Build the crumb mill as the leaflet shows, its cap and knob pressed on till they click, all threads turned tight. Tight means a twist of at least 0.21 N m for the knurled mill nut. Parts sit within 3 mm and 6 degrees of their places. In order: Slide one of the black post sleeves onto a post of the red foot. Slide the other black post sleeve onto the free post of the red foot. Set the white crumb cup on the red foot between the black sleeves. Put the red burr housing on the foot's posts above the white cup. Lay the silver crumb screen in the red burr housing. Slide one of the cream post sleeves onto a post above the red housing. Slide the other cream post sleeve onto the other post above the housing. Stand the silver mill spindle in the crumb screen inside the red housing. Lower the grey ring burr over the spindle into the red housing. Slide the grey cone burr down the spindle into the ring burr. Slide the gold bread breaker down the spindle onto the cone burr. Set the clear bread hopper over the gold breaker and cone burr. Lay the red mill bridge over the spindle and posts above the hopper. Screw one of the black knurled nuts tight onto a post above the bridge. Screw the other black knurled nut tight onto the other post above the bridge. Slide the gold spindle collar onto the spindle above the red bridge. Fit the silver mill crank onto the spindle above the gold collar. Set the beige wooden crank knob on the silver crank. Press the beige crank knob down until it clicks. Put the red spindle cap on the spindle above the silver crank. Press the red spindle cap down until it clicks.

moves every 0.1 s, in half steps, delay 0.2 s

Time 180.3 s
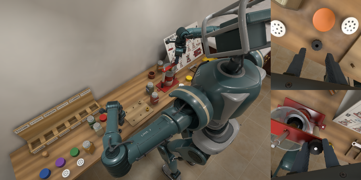C549 R567678468499600501543500590027e641631483 L467712360500600500558500582041e479631289

R500498502498618500500
R500498502498618500500
R502498502500620500500
R502498502500620500500e502494500
R502498502500618500500
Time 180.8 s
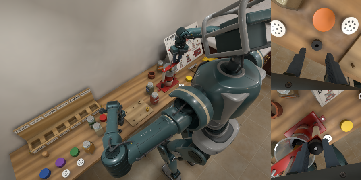C549 R567678468500600500600500509027e641632483 L467712360500600500558500581041e479631289

R502498502500594500500
R502498502500550500500
hold
hold
R502498502500500500510
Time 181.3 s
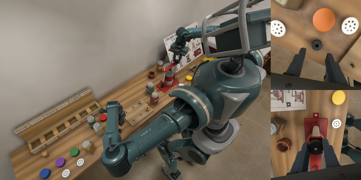C549 R567678468500600500580500439027e641631483 L467712360500600500558500582041e479631290

R502498502500500500508
hold
hold
hold
hold
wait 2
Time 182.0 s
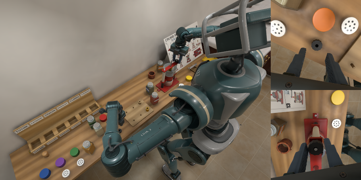C549 R568678468500600500579500439035e641631483 L467712360500600500558500581041e479631290

R498500500500494500500
R500500500500454500500
R500500500500412500500
R500500500500388500500
R500500500500384500500
R500500500500384500500e500496500
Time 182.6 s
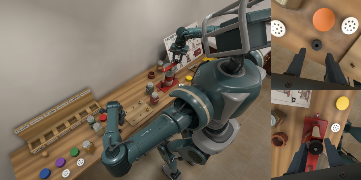C549 R567678468500600500597500476035e641632483 L467712360500600500558500582041e479631290

R500500500500384500500
R500500500500382502500
R500500500500382502500
R500500500500384500500
R500500500502384500500
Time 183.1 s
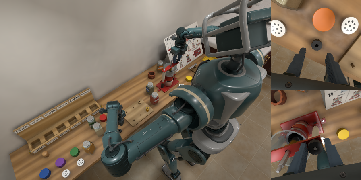C549 R567678468500600500561500579035e641632483 L467712360500600500558500582041e479631290

R500500500500384500500e498492500
R500500500500384500500
R500498500500384500500
R500500500500382500500
R500500500500382500500
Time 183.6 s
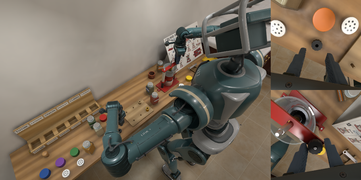C549 R567678468500600500463500593035e641631483 L467712360500600500558500582041e479631290

R500500500500384500500
R500500500500384500500
R500500500500384500500e500496500
R500500500500384500500
R500500500500384500500
